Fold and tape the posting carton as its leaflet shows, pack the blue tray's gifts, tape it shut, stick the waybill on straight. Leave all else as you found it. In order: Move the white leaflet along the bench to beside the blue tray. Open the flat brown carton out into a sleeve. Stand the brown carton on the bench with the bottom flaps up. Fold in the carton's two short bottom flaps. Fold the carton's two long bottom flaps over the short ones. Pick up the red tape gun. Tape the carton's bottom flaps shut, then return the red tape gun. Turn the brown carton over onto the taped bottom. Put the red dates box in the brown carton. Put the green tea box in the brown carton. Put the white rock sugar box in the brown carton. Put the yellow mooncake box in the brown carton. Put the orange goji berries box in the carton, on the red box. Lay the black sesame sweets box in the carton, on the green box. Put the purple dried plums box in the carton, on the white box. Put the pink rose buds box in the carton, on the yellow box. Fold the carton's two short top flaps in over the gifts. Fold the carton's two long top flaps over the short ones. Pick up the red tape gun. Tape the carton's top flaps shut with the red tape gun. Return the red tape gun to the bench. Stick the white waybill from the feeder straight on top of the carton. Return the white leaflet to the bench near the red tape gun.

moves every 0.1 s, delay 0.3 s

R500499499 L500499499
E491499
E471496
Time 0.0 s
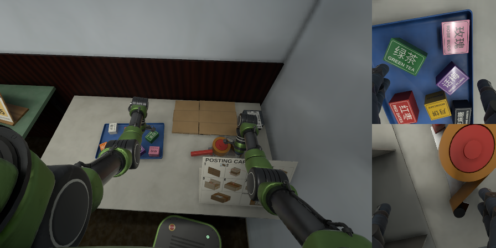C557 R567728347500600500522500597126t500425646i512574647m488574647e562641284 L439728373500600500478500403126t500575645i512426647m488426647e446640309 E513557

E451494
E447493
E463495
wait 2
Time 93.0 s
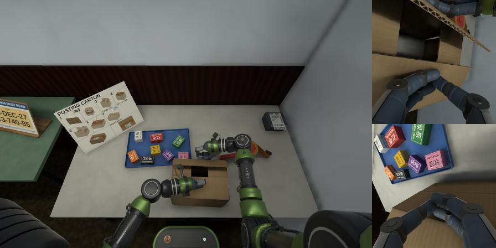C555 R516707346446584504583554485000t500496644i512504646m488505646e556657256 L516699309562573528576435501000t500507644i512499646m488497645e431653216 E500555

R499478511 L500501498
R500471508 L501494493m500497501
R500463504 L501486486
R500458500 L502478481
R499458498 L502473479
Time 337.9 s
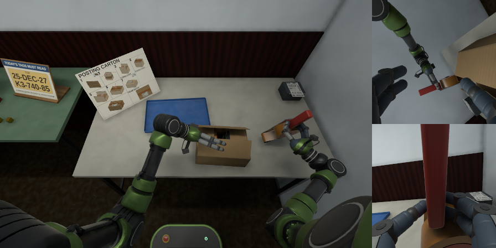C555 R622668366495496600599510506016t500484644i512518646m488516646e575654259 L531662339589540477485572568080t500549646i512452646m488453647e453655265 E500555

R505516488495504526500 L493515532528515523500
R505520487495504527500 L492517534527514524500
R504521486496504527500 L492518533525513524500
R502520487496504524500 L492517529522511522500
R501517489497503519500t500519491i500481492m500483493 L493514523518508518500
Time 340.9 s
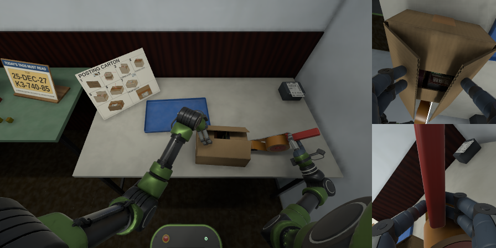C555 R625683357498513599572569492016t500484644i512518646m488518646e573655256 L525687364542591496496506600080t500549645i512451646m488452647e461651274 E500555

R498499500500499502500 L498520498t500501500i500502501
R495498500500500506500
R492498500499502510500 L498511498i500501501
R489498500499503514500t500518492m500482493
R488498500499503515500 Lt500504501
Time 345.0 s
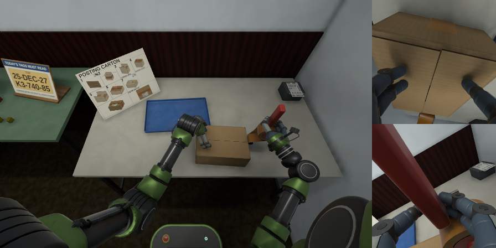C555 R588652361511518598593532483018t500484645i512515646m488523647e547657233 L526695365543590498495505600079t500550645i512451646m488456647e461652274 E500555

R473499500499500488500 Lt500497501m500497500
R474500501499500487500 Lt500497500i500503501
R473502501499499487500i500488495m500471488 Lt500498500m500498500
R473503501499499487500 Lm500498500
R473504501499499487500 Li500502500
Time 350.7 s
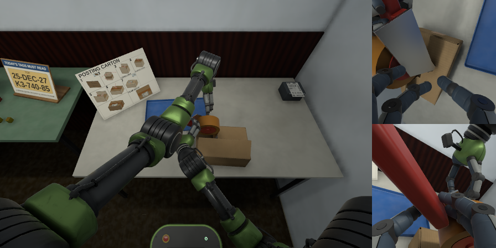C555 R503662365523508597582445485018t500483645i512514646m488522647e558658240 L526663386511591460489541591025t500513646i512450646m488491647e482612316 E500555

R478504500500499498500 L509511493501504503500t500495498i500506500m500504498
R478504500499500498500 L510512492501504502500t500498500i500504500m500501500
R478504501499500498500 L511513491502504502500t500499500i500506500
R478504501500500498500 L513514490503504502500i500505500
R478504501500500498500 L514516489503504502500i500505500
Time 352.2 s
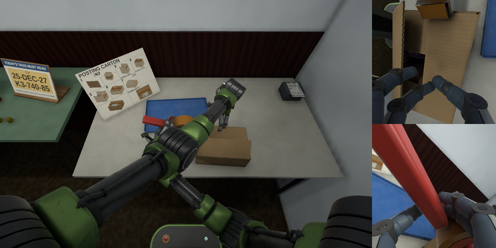C555 R475670367524504597563423488018t500483645i512514646m488520647e540656256 L545683373494595470503530595007t500506646i512468646m488495647e494615305 E500555

R489511499496500477500 L514508484502501498500i500505500
R489513499496499477500 L512505486501500496500i500505500
R489514500496500477500 L509505488500499495500i500505500
R487517500496500477500 L506509491i500504501
R486519500496500478500 L503516494i500502501
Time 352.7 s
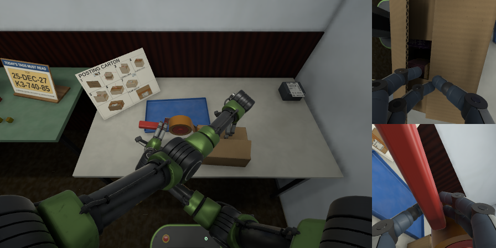C555 R471675368524502597537407493017t500483645i512515646m488518646e533654260 L552688366494596474507526596004t500506646i512475646m488495647e496618300 E500555

R487522499496500479500 L501520495i500502501
R487523499497500480500t500521491i500490497m500479490 L499520496i500502501
R487525500497500482500t500520491i500486495m500482491 L499518496i500501501
R488523500498500485500i500480493m500485493 L499515496i500500502
R492516500498500490500 Li500499503
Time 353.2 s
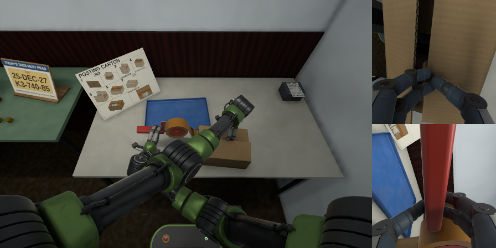C555 R465685368524499597501400499018t500482645i512520648m488513644e521648266 L554693364498597474507526596000t500504645i512490644m488495647e496619299 E500555

Li500499503
L499506496i500500502
R500498499500500499500 Lm500502499
Lt500493497i500504498m500508496
Rm500486494 Lt500486493i500510495m500514493
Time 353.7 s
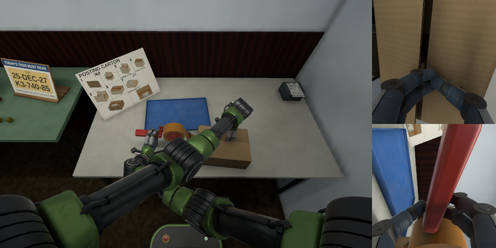C555 R461692368524498597487401501017t500482645i512520648m488513644e513643271 L555696365499597474507526596000t500504644i512494646m488495647e497618300 E500555

R501499499 Lt500481489i500514493m500518491
R502497499499500495500 Lm500517491
R503496499498500492500 L499506497t500484490i500512494
R503495499497501490500
R504495499497501490500
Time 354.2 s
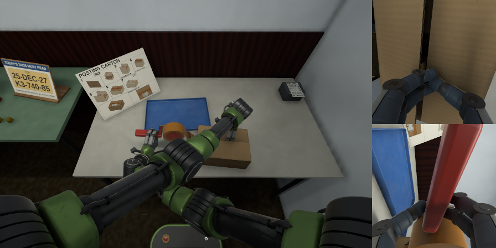C555 R462692368524498597486401501017t500482645i512520648m488513644e513643271 L554696365499597474507526596000t500500643i512497645m488497646e497618300 E500555

R505496499498501492500 L499507498m500516492
R506498499499500494500i500480492m500487495
R507499499499500495500
R507499499499500495500 Lt500487492i500510495m500514493
R506499500 Lt500493496i500504498m500509496
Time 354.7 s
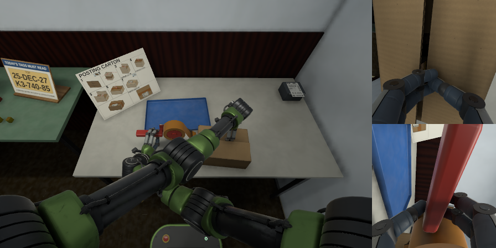C555 R463690368525498597475403505017t500482645i512520648m488513644e512643271 L555696365499597474507526596000t500500643i512497645m488497646e497618300 E500555

R505499500 Lt500500499i500499500m500504499
R502498500500500498500 L499506497t500503501i500496501m500501500
Lt500499500i500499500m500504499
Lt500491495i500506497m500511496
Lt500484490i500512494m500517492
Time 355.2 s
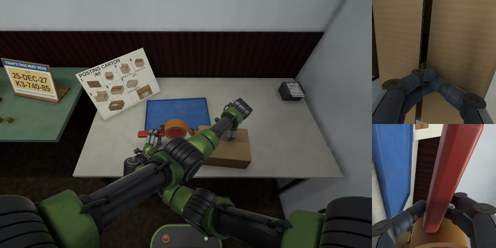C555 R465690368524498597471405506017t500482645i512519648m488513645e514644271 L555696365499597474507526596000t500502643i512495645m488496646e497618301 E500555

hold
Lt500485491i500512494m500517492
R502499500 Lt500486492
Rt500521491i500480491m500488495 Li500511495
hold
hold
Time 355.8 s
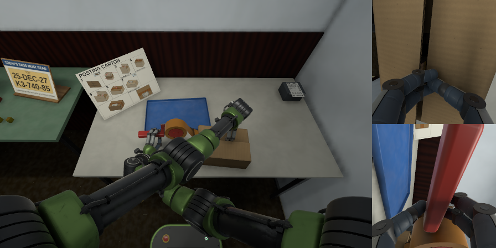C555 R465690368524498597470405506017t500482645i512519648m488513645e514644271 L555696365499597474507526596000t500499641i512497644m488497645e497618300 E500555

R496499500501500501500 Lt500489494i500509496m500514494
R492499500501500503500 Lt500495497i500504498m500509496
R490499500501500504500 Lt500501500i500499500m500504499
R493499500501500503500 Lt500504502i500496502m500501501
hold
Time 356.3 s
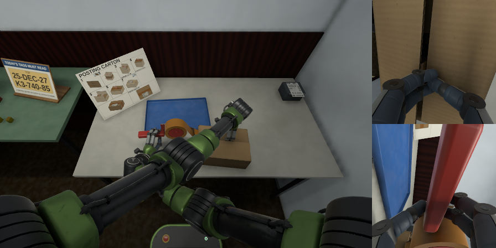C555 R464690369524498597472404505017t500482645i512519647m488513645e513643272 L555696365499597474507526596000t500500642i512497644m488496645e497618300 E500555

R501498499501500501500 Lt500499499i500499500m500504499
R505499499i500479492m500489496 Lt500491495i500506497m500510496
R508499499 Lt500484490i500512494m500516492
R509498499 Lt500484491m500516492
R509499499
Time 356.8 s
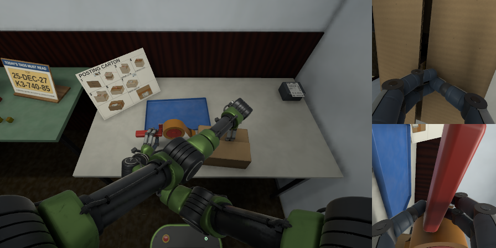C555 R462690369525498597476403504017t500482645i512519647m488513645e512642272 L555696365499597474507526596000t500502643i512496645m488496646e497618300 E500555

R507499499 Lt500486493i500511495m500516493
Ri500478491
R504500499500500498500
hold
Ri500477490 Lt500492495i500507496m500512495
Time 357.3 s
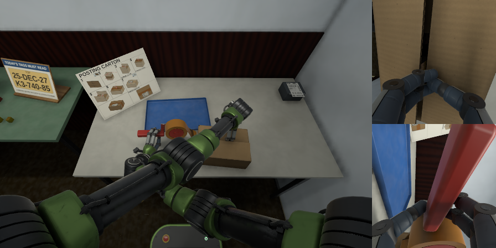C555 R465690368524498597477403504018t500482645i512520648m488514645e515644270 L555696365499597474507526596000t500498641i512497644m488497645e498618300 E500555

Lt500498499i500502499m500507498
R504504500500501499500 Lt500505502i500496501m500501500
R505508499500501500500 Lt500505502
R505511499500500501500 Li500496501m500501500
R505512499501500501500 Lt500499499i500499500m500504499
R505512499501500501500 Lt500491495i500506497m500510496
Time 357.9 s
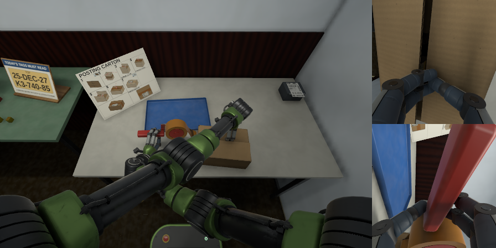C555 R465691368524498597478403504018t500482645i512521648m488514646e515644270 L555696365499597474507526596000t500501643i512496645m488496646e498618300 E500555

R504511499 Lt500484490i500512494m500516492
R504511500 Lt500485491
R503511500 Lm500516493
R503512500 Lt500487493i500511495m500516493
R503511499
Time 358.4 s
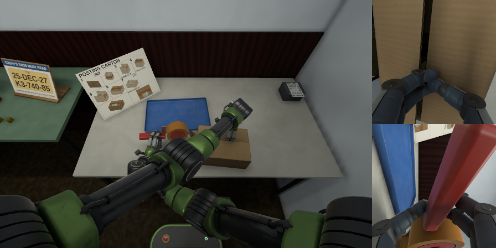C555 R465697368524498597481402502018t500482645i512521647m488514646e514644271 L555696365499597474507526596000t500498641i512497644m488496645e497618300 E500555

R503508499i500476489m500489496
R502502500500501499500 Lt500488493
R496496500500501500500 Lt500493496i500506497m500511496
R489491501500501502500 Lt500499499i500501499m500506498
R484483501501500504500 Lt500505502i500496502m500501501
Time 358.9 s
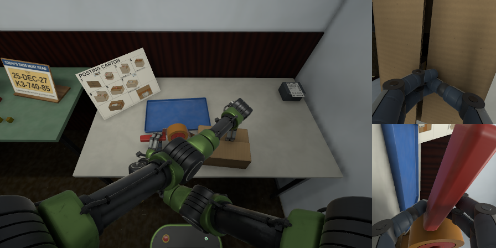C555 R465701368524498597481402502018t500482645i512520647m488514646e511641273 L555696365499597474507526596000t500498641i512497644m488497645e498618300 E500555

R485476501501500506500 Lt500505502i500496502m500500501
R489467500501500508500 Lt500504502i500496502
R493461499501500509500 Li500496501
R496456499501500509500 Lt500503501
R497455499502500510500 L499505496
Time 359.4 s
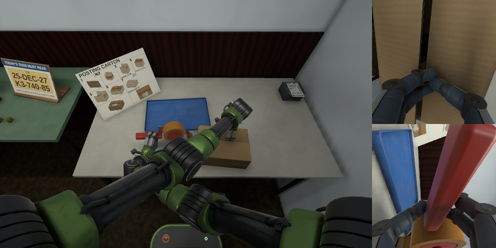C555 R460695369525499597488401502018t500482645i512520647m488514646e510640273 L555696365499597474507526596000t500501642i512495645m488496646e497618300 E500555

R498454500502500510500 Lt500504501
R497455500502500510500
R497455500502500509500 L499504497i500495502m500500501
R497458499502500509500 L499501497
R498465499501500507500 L499494497
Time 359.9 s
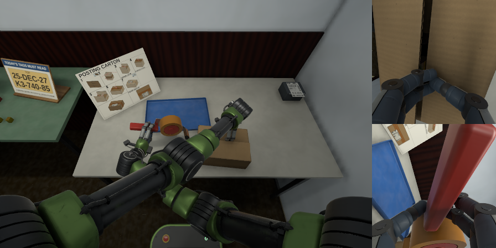C555 R458674369524503597507400501017t500482645i512520647m488514646e517646268 L554696365499597474507526596000t500502642i512496645m488496646e497618300 E500555

R499475499501500505500 L499485496
R499485499 L499474497m500499500
L499468497
L499475498i500499500
Li500499500
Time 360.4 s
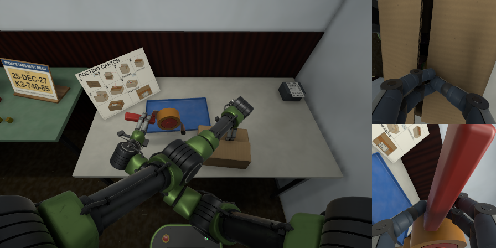C555 R456660368524504597519402500017t500482645i512520647m488514646e518647267 L554691364499597474507526596000t500504643i512492646m488497646e496621298 E500555

Li500501500
Rm500490496
Li500502500
hold
hold
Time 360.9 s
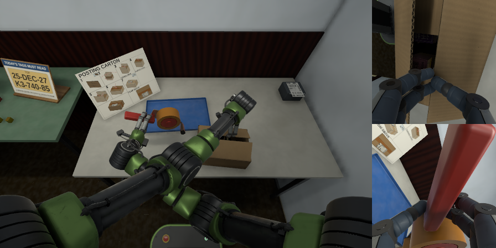C555 R456660369524504597519402499017t500482645i512520647m488514646e518647267 L554685364498597474507526596000t500504643i512492646m488497646e495622298 E500555

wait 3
R502499510503500498500 L496488508501500500500
R506499523505500498500 L491475518502500499500
R512499538507501497500 L486460530503501498500
R518500547508501496500 L481452537503501498500
R525501552508502496500 L479445540504502497500
R533502552507502497500 L477443540505502497500
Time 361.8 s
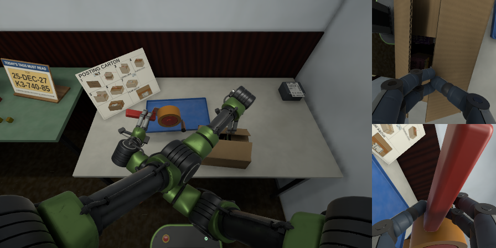C555 R458660376524499597518402494017t500482645i512520647m488514646e517646270 L552678370499597476507524597000t500505643i512493646m488496646e494620301 E500555

R542502551506504498500 L477444537507503496500
R549503548505505499500i500476489m500491497 L476446534508503496500
R556503544504506501500 L477451530509503496500
R560504539504507502500 L478456526509503496500t500497499i500503499m500503499
R564504533503509503500 L481463522509503496500t500489495i500510496m500509496
